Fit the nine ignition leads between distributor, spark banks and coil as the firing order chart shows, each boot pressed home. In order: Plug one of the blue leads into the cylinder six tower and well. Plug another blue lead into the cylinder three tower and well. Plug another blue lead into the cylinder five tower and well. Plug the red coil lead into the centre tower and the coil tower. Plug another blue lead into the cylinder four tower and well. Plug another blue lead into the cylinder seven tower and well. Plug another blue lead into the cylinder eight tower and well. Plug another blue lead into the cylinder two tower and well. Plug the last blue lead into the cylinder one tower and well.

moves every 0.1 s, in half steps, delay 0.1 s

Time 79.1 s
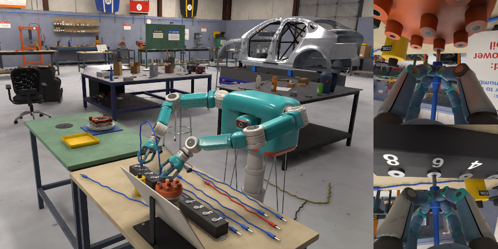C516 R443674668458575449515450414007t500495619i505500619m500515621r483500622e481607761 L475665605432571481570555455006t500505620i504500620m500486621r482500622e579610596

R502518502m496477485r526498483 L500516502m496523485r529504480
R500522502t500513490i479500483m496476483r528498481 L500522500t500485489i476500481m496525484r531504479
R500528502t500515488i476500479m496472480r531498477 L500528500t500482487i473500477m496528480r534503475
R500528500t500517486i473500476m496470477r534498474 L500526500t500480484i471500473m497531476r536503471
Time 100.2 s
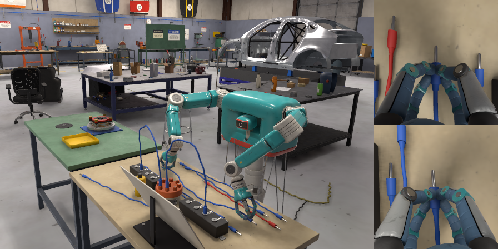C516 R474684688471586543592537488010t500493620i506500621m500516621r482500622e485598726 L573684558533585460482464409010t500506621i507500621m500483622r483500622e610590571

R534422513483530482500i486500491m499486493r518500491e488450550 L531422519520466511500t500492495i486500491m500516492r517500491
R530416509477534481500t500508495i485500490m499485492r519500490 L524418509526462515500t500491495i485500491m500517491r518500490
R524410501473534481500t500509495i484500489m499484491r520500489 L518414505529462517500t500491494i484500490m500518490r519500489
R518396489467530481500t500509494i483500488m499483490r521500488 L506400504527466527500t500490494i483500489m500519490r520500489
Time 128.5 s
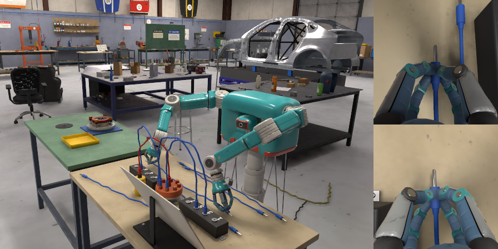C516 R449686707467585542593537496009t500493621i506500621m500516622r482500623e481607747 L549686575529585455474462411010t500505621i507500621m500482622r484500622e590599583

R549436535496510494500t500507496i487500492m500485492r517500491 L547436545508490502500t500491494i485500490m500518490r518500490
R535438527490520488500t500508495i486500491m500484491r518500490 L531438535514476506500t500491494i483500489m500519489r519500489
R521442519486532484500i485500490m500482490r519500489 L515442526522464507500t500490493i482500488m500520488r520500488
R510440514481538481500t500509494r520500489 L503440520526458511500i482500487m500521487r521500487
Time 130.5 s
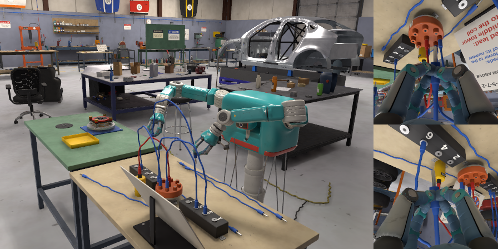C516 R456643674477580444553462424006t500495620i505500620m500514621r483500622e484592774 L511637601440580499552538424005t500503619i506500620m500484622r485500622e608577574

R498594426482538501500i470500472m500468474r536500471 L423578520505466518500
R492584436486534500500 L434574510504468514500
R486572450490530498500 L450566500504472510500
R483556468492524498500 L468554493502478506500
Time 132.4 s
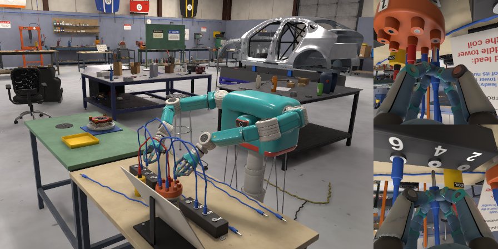C516 R452670657460571442525447419006t500495620i505500620m500514621r483500622e482615758 L492662601435574481569546444006t500503619i507500621m500483622r485500622e590598583

R500508498m499477485r528499481 L502506500e494500504
R502504500m499477485r528499481 L502504500
R502506500m499477485r528499481 L502506502
R500506500m499477485r528499481 L502504500
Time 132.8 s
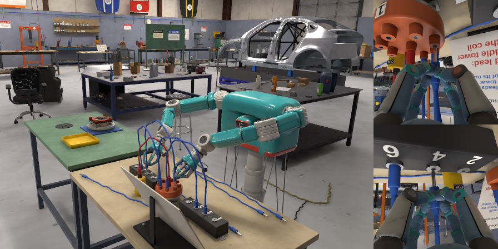C516 R452673656461570440525445420006t500495620i505500620m500514621r483500622e482617758 L492664601436574481569545443006t500503619i507500621m500483622r485500622e589598584

R502510502m499477485r528499481 L502508502
R502506502m499477485r528499481 L502506502
Rm499477485r528499481
Rm499477485r528499481
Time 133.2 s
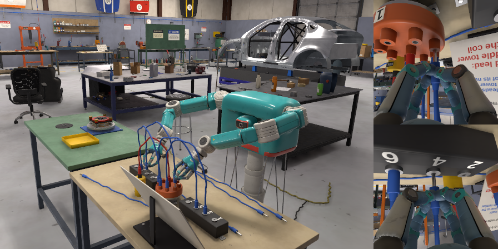C516 R451675656461570440525445420006t500495620i505500620m500514621r483500622e483618758 L492665601435574481569545443006t500503619i507500621m500483622r485500622e589599584

Rm499477485r528499481
Rm498477485r528499481
R502500502m498477485r528499481 L502500500
R502510502m498477485r528499481 L502508500
R500516502m498477486r528499481 L500516502
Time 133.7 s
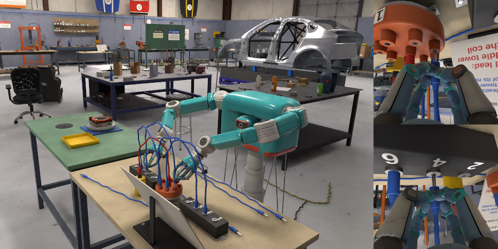C516 R452675656461569440525445420006t500495620i505500620m500514621r483500622e483618758 L492666601435574481569545443006t500502619i507500621m500483622r485500622e589599584

R500520502t500515489i477500481m498475484r530499479 L502522502t500487490i475500480m500527482r527500481
R500526500t500517487i474500478m498472480r533499475e504510494 L500526502500500498500t500485488i472500477m500531478r530500478
R500528500t500519484i472500474m498469476r535499471e504510494 L498526500t500483485i470500472m500533474r533500474
R498530500t500520483i471500472m498468474r537499469e504512492 L500530500t500482484i469500470m500535472r534500472
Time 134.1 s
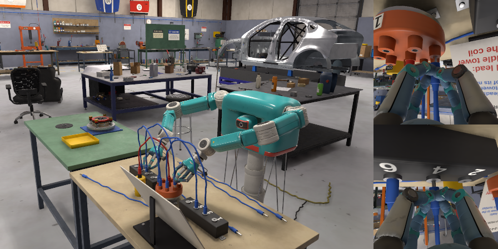C516 R452678656460569439525444421006t500495620i505500620m500514621r483500622e483620757 L492668601435573480568546443005t500502619i507500620m500483622r485500622e589602584

R496536500m498468475r536499470 L498538500i469500471
R496538500t500520484m498468475r536499470 L496536500t500482485
Rm498468475r536499470
Ri471500473m500467472r536500472
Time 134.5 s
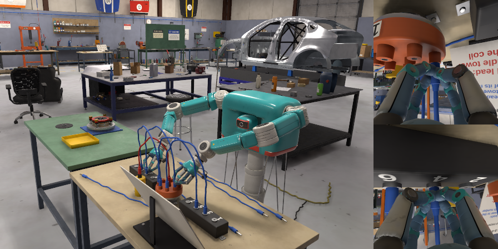C516 R452681656460568439526444421005t500495619i505500619m500514621r483500622e484622756 L492671601434573480568546443005t500502618i506500620m500483622r485500621e588604585

hold
hold
hold
R498510502t500516487i475500479m500472479r531500478 L500510502t500485488i473500478m500529479r529500479
R500500502t500507496i489500494m500488494r513500494 L500502502t500494496i489500493m500513494r512500494
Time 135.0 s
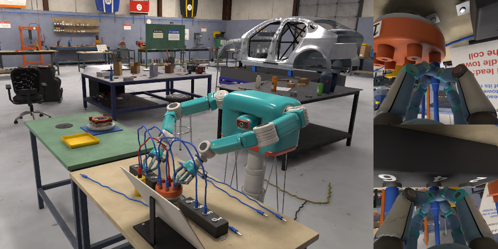C516 R452681656460568439526444421005t500495619i505500619m500514621r483500622e484622756 L492671601434573480568546443005t500502618i506500620m500483622r485500621e588604585

R500498502t500499500i501500500m500501500r499500500 L502500502t500501500i501500500m500499500r499500500
Rt500498500i502500500m500502500r498500500 L502498502t500502500i502500500m500498500r498500500
R502496504t500497500i503500500m500503500r498500500 L502498502t500503500i502500500m500498500r498500500
R502492506t500497499i503500499m500503499r497500499 L504494504t500503500i503500500m500497500r497500500
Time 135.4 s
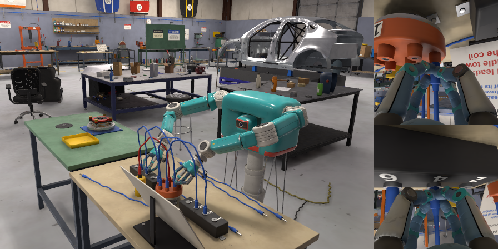C516 R452681656461569440525445420010t500493620i507500621m500517622r480500623e484621757 L493671601435574480569545443010t500504619i509500621m500481622r482500622e588603585

R510480516t500486501i515500501m500512500r489500499 L514480508t500516502i513500501m500488500r488500500
R519468527t500476502i524500502m500524500r480500500 L528466509t500522503i522500501m500479500r477500500
R529460539t500471503i532500503m500530501r474500501 L542458513t500533504i530500502m500474501r469500500
R535460549502498500500t500468502i533500502m500530501r471500501 L554458512t500533502i532500501m500471500r470500500
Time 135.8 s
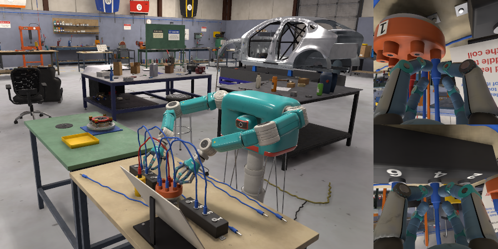C516 R453677659461569440525445420033t500480621i518500621m500526622r472500622e483619760 L495668602436574481569545443032t500517621i519500622m500472623r473500622e590601583

R544460559508494500500t500469501i533500501m500528500r471500500e503484532 L572460510498504496500t500531501i530500501m500473500r474500500e541456469
R548462561516488500500t500473500i530500500m500525500r473500500e502448550 L588464503496510488500t500520500i521500500m500484500r486500500
R533474543528478501500m500515500r484500500 L579480482491518476500t500511500m500494500r495500500
R513486518538470503500t500490499r494500499 L563496456487526466500m500501500
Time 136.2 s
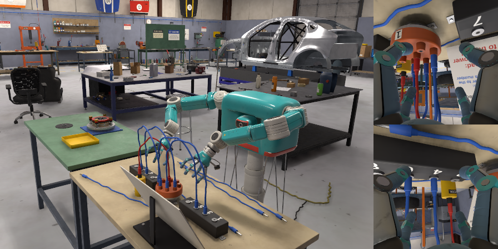C516 R462670671463573443528450418105t500443624i556500624m500561624r438500624e484612772 L510660604438576482568542440099t500554624i553500624m500441623r441500623e599592576

R502500502542468501500 L550508444487532462500
R500498498542468501500m500499500 L544506443487532462500
R504496502542468503500t500499500 L546506447487532462500
R504494502542466503500 L548506445485532460500
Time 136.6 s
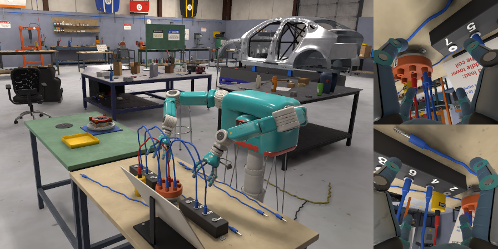C516 R464669673474587459548475416121t500433623i567500623m500568623r433500623e481601765 L522661594455588485561518423103t500558624i558500623m500442623r441500623e606582574

R502496502542466503500 L548508445485532460500
R502498500542468503500 L546508445485532462500
R504498502542468503500 L548508447485532462500
R506498502542468503500 L548508447485532462500
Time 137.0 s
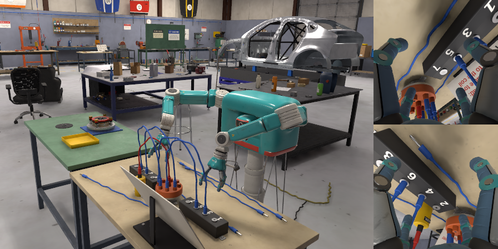C516 R464669674480597485570504429121t500433623i567500623m500567623r432500623e481597750 L534664580481597482540491409103t500558624i558500623m500442623r441500623e608580573

R504498502542468503500 L548510447485532460500
R504498502542468503500 L546510447485532460500
R504500502542468503500 L546510447485530462500
R504500502542470503500 L546510449485530464500e488502506
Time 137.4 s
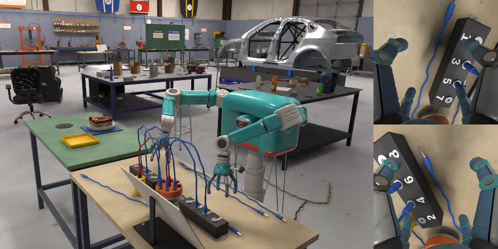C516 R465669675479597511585524452121t500433623i567500623m500567623r432500623e482595737 L545666568504596473513473405103t500558624i558500623m500442623r441500623e607581573

R502506502538472503500 L541514455487528466500
R500516506534474503500 L533520463489524470500
R496530508528476501500e513516458 L525534473489522472500
R494540510526480501500e515518464 L517542481489520476500
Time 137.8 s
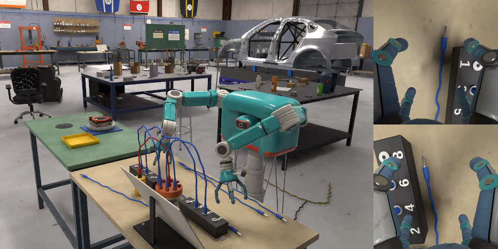C516 R465670676474592531591534476121t500433623i567500623m500567623r432500623e484597728 L552669559519591464490465407103t500558624i558500623m500442623r441500623e605582574

R492542512522484501500 L512542488491516480500
R494534510516488502500 L508532492494512486500
R498522508508492502500 L508522498
R500502502 L502504500498502498500
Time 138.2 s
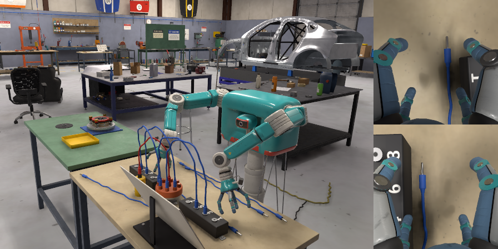C516 R463680678469585542593537494121t500433623i567500623m500567623r432500623e487602721 L555679555528585455472463412103t500558624i558500623m500442623r441500623e599589577

hold
hold
R488496514t500505500i497500500m500497500r505500500 L506494484500508500500t500496500i497500500m500503500r504500500
R477494527500502500500i496500500m500496500r506500500 L511492468500516500500t500494500i494500501m500506501r507500501
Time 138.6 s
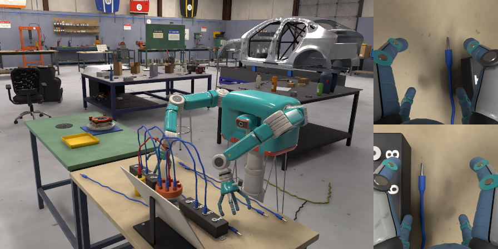C516 R463680678468585542593538495121t500433623i567500623m500567623r432500623e487602721 L555679555528585455471462412103t500558624i558500623m500442623r441500623e598590577

R471502535t500505500i496500500m500496500 L517500459500518502500t500485499i480500500m500520500r521500500
R473514533t500503500i496500500m500496500r505500500 L517512459500518502500t500499500i496500500m500504500r504500500
R481530525t500502500i496500500m500496500r504500500 L515528470500512500500t500490500i483500499m500517499r518500499
R488540514t500502500m500496499 L510538484t500507500i509500499m500492499r491500499
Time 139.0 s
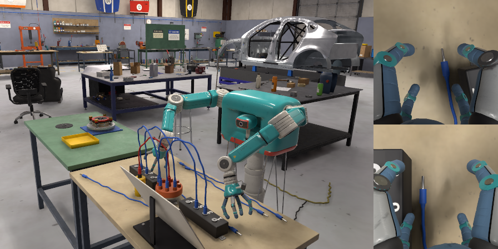C516 R458681685468585542593538494111t500438623i562500624m500563624r439500623e485602726 L558680547522585452461462416080t500548623i546500624m500454624r454500624e603589574

R494538508t500502500i497500500m500497500 L506538494
R498528506t500502501i495500501m500495501r507500501 L506530496
R498522506t500511501i482500501m500483501r519500501 L504524498r494500500
R500520506t500502500i497500500m500496500r504500500 L504520498
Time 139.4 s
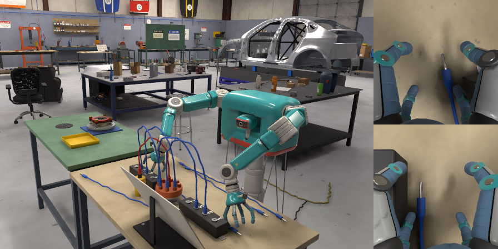C516 R456689687468585542593537495104t500441623i558500624m500558623r442500623e486607726 L559688545521585451459462417092t500553623i552500623m500448623r448500623e603595574

R500512504t500499499i503500499m500503499r495500499 L502512500
Rt500495499m500509499 Lm500499500
R502502500i506500499m500511499
Rm500511499r493500500
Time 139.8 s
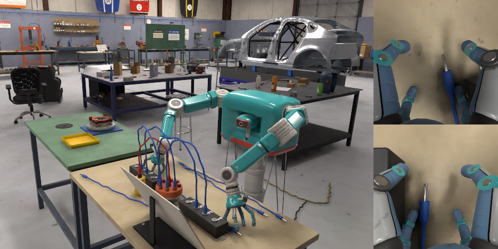C516 R455692688468585542592538494095t500442623i556500624m500551624r447500623e486609726 L559691544521585451459462417094t500554623i554500623m500447623r446500623e603597574

Rm500513499r493500500 Lm500498500r499500500
Rm500514499r492500500
Rt500511500i493500500m500496500r506500500 Lt500493500i493500500m500507500r507500500
R506506498t500515500i488500500m500490500r511500500 L502506502t500488500i488500500m500513500r512500500
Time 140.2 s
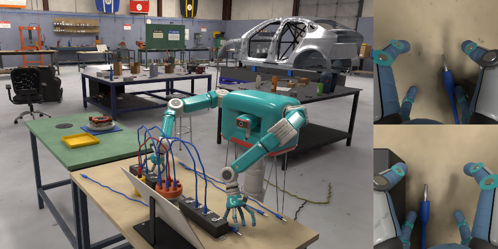C516 R455691688468585542592538494098t500442623i558500623m500553624r444500624e486609726 L559691544521585451459462417094t500554623i554500623m500447623r446500623e603597574

R506508496t500513500i488500500r511500500 L500506504i488500500r512500500
R504506496t500507500i488500500m500489500r511500500 L500504504t500492500i488500500m500512500r512500500
Rt500503500i488500500m500488500r512500500 L500502504t500496500i488500500m500512500r512500500
R504502500t500503500i488500500m500488500r512500500 L500500504t500496500i488500500m500512500r512500500
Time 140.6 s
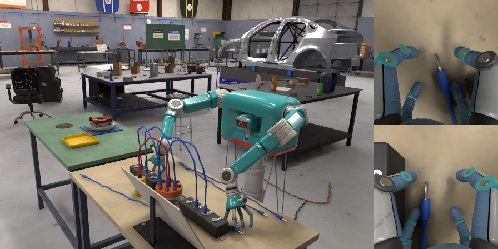C516 R456693687468585542593537494070t500457623i543500623m500541623r458500623e486610726 L559692545521585451459462417066t500542623i539500623m500462623r461500623e602598574

R504502498t500505500i488500500m500488500r512500500 L500500504t500489500i488500500m500512500r512500500
R504500498t500511500i488500500m500487500r512500500 L500498506t500488500i488500500m500511500r512500500
R504498498t500512500i488500500m500494500r512500500 L500498506t500487500i495500500m500505500r505500500
R504498498t500512500i495500500m500494500r506500500 L500498506t500494500i495500500m500504500r505500500
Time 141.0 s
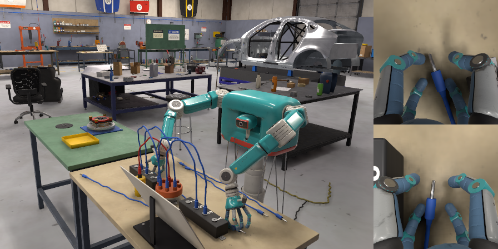C516 R456694686468585542593538495048t500466623i529500623m500527624r471500624e487611725 L559693546521585451459462417042t500530623i527500623m500474623r473500623e602598574

R504500498i495500500r505500500 L500500504t500494500i497500500
R504500498t500506498i490500496m500488496r510500496 L500500504t500495498i492500498m500508498r508500498e490500504
R504500498t500514494i476500489m500476489r524500489 L498500506t500488495i483500493m500517493r517500493
R504498498t500521490i468500482m500469482r531500482 L500500506t500499500i500500501m500500501r500500501
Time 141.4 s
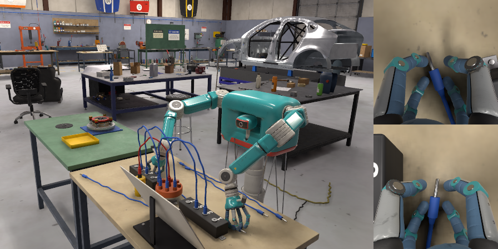C516 R457694685468585542593537495033t500474622i522500622m500521622r478500622e487611724 L559693546521585451459462417032t500524623i522500623m500478622r478500622e601598575

R504498496t500515493i478500488m500477487r522500488 L500498504i504500502m500495502
Rt500492505i516500508m500509503r492500504 L500500504m500492503r493500503
R504500498m500510504r490500504 L500500504r494500502
R504500498m500512503r488500504 L500500504i502500500m500498500r498500500
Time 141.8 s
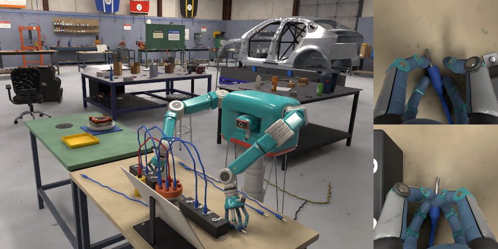C516 R457694685468585542593538495025t500481621i512500619m500520622r480500622e487612724 L558694547521585451459462417033t500523623i523500623m500476623r477500623e600598575

R506502498m500509502r490500502 L500500506m500499500
R504500498m500503500r498500500 L500502506
R504502498 L500502506
R504504498 L500502504
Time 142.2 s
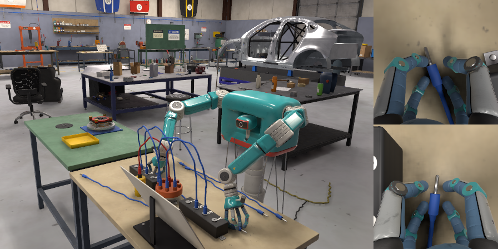C516 R458695684468585542592538494034t500476623i523500623m500524623r476500623e488612723 L558694548521585451459462417033t500524623i524500623m500477623r477500623e600599575

R504504498m500502501 L500502504
R506504496r498500501 Lr497500501
Rm500503502e504498490 L500502502m500497501
R504506498r497500502 L500504502
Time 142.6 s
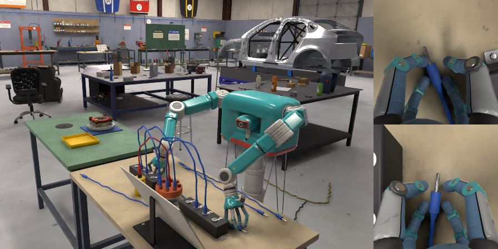C516 R458695683468585542592538494032t500476623i523500623m500522622r478500622e488612722 L558694548521585451459462417032t500524623i524500623m500478622r478500622e600599576

R502508500r496500502 L500506502m500496502r496500502
R502508500m500505502
Rr495500502 Lm500495502r495500502
Rm500506503r494500502
Rm500507503 Lm500494502r494500502
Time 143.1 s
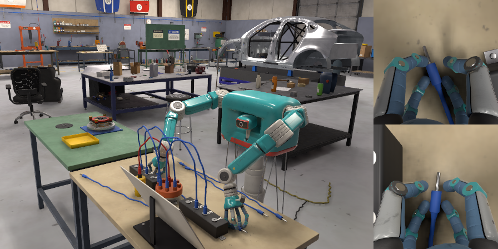C516 R458695683468585542592538494032t500476623i523500623m500521622r478500622e488612721 L558694548521585451459462417032t500524623i524500623m500478622r478500622e600599576

R504506500
R504500498m500508503r493500503 Lm500493502r493500502
R506498496m500509503
R506504496m500509503r493500503 Lm500493503
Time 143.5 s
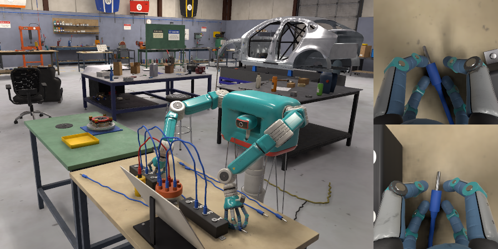C516 R459695683468585542592538494032t500476623i523500623m500522623r477500623e488612721 L558694548521585451459462417032t500524623i524500623m500478622r478500622e600599576

R506510496m500508502r493500502 Lm500492503r492500503
Rm500508502
Lm500491503r491500503
Rm500509502
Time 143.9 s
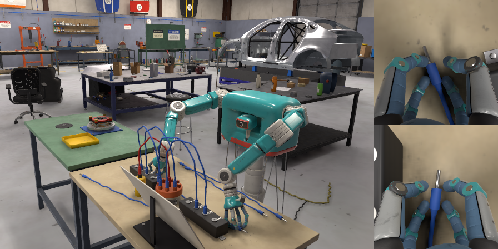C516 R459695682468585542592538494033t500476623i523500623m500523623r477500623e489612721 L558694548521585451459462417032t500524623i524500623m500478623r478500623e600599576

Rr492500502
Rt500505500i495500500m500498501r503500501 Lt500495500i495500500m500501502r501500502
Rm500497501r504500500 Lm500503501r503500501
R504510500t500505500i495500500m500496501r505500500 Lt500495500i495500500m500504500r504500500
Rt500506500i495500500r499500500 Lt500495500i495500500m500499500r499500500
Rt500505500i495500500m500502501r499500501 Lt500495500i495500500m500499500r499500500
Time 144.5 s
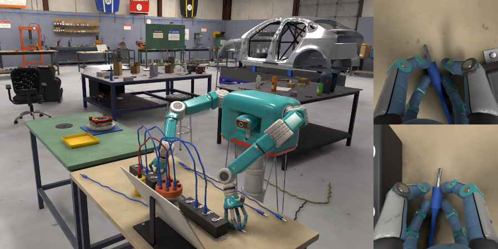C516 R459695682468585542592538494024t500481623i519500623m500519623r482500623e489612721 L558694549521585451459462417025t500519623i520500623m500481623r481500623e600599576

Rt500505500i495500500 Lt500495500i495500500
Rt500505500i494500500r499500501 Lt500495500i500500499
Rt500505500i494500500 Lt500495500
Rt500505500i499500500 Lt500495500
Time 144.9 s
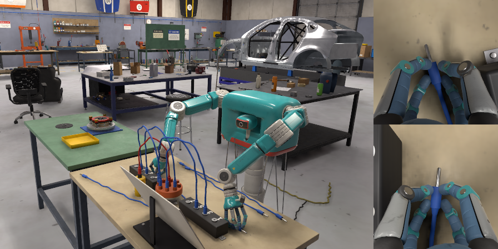C516 R459695682468585542592538494018t500487623i515500624m500518622r482500623e489612721 L558694549521585451459462417019t500513623i517500624m500481623r480500623e600599576

Rt500503499i497500498m500501500 Lt500495500
Rt500509494i483500490m500487494r513500494 Lt500495500
Rt500519486i469500478m500473483r527500483 Lt500495500i501500501
Rt500527478i459500464m500463470r538500470 Lt500492495i489500495m500511495r511500495
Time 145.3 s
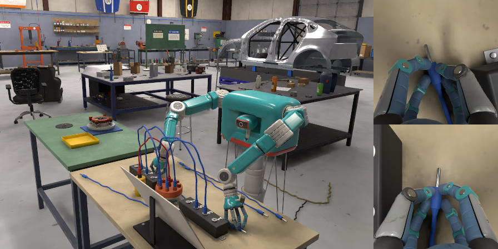C516 R459695682468585542592538494015t500490623i515500624m500518622r482500623e489612721 L558694549521585451459462417014t500508624i518500623m500481622r480500622e600599576

Rt500525480m500464471r536500471 Lt500482486i474500484m500526485r526500485
Rm500465472r534500473 Lt500474477i464500471m500537471r537500472
Rm500465473 Li463500470r533500474
R504502500 L502500504t500478481m500538470r528500478
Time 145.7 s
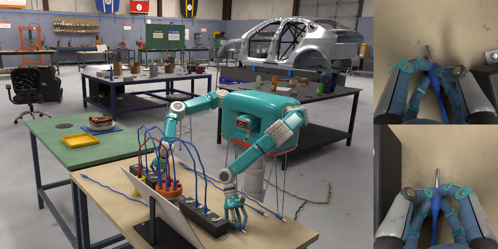C516 R459695682468584543592538494012t500491622i514500624m500516621r485500621e489612720 L558694548521585451459462417009t500504621i516500622m500481622r487500620e600599576

R508492504 L508490508
R514482510 L514480514r528499479
R522476513t500520484i465500468 L521472517t500482485i472499477m500538469r529499478
R527468517t500516488i470500473m500466473r533500475 L527466521t500483486m501537471r528499479
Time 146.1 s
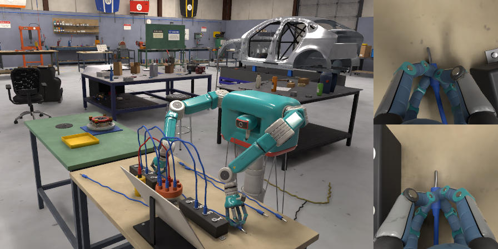C516 R461694683468585543592538495005t500498618i507500621m500516622r485500621e488611722 L559693550521585451459462417005t500499617i507500617m500481622r487500620e601597575

R535456523t500511493i476500481m500472481r526500483 L537454531m501538470r528499478
R543448531t500510493i477500482m500473482r525500484 L547448539502498500500m501537471r527498478
R549440533498504498500 L551442542504496500500m501537471r527498478
R545440531496510494500t500512492i475500480m500471480r527500482 L545442539508488500500m502537471r527498478e538446493
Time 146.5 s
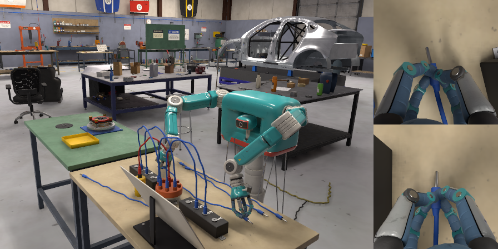C516 R468686687468585542592538495005t500498618i507500621m500517622r485500622e485604728 L567684556521585452460462417004t500499618i507500617m500481622r488500621e607588572

R533444521492518490500t500514489i472500476m500468476r530500478 L531444527514474502500m502538470r527497478
R520450513490524486500t500516487i470500472m500466472r533500474e491468532 L516450516520462501500m502537471r527497479
R514450508488528484500 L510456510524456503500m502537471r527497479
R512450504483530482500t500511492i476500481m500472481r526500483 L506454508526456505500m503538470r526497479
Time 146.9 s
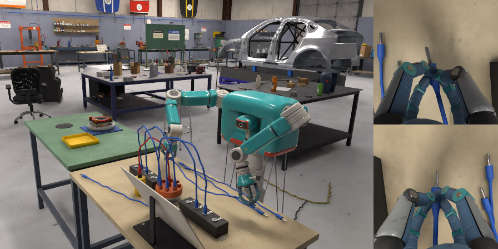C516 R475674692478589540593531482005t500498618i507500621m500517622r485500621e482596737 L574673562527589464475470408004t500498617i507500617m500481622r488500620e615579571

R510440502480528485500t500510493i477500482m500473482r525500484 L502442508526456509500m503538470r526496479
R510426498474526485500 L494428508526460515500m503538470r526496479
R508406488464522487500 L488408508527468525500m503538470r526496479e560470494
R505392478458518491500 L480392511525476533500m504538470r526495479e570464498
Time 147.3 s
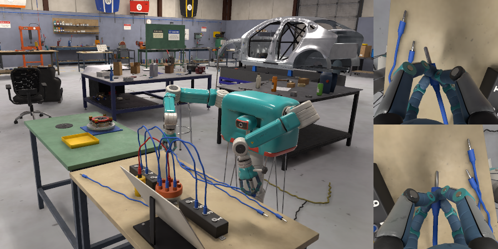C516 R477662692496596529590516459005t500498618i507500621m500517622r485500622e481590747 L574661565528596491508489401004t500498617i507500617m500481622r489500621e624576569

R503382470452512495500 L474382511521486541500m504538470r526495480e574464502
R501382464450508498500 L468384511517492545500m504538470r525495480e570470506
R501386458450506500500 L462388511513492548500m505538470r525494480e562478506
R500400450450508502500 L452402513511490548500m505538470r525494480e548488505
